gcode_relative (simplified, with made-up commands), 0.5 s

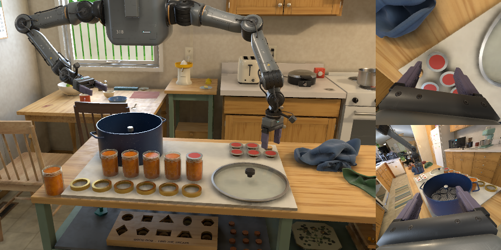R 237 -154 273, 41 89 -21, 91 -42 0, 84. L 325 669 78, 0 0 -100, 75 -66 0, 80. Base. Camera 1730 491 665, -93 -13 -34, -14 99 0

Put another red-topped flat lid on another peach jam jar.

T2 G91 G1 X-2.8 Y4.0 Z-4.3
